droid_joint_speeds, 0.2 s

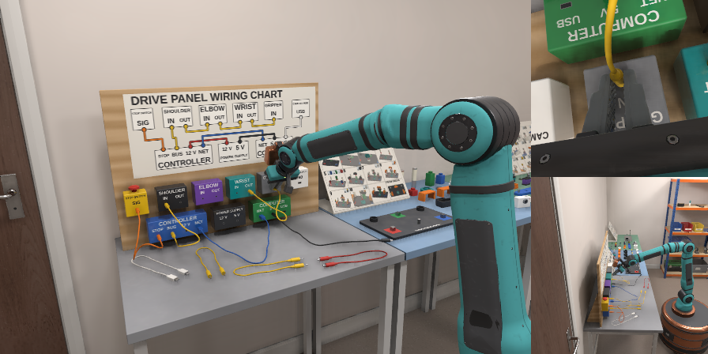R joints -22 5 101 -17 27 22, 816 269 165, 73 15 -67, -20 98 -1, 10. Camera -416 562 517, 95 -20 -24, -22 -98 -4

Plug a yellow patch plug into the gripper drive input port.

[0.00, -0.01, 0.01, 0.00, 0.00, 0.00, 1.00]
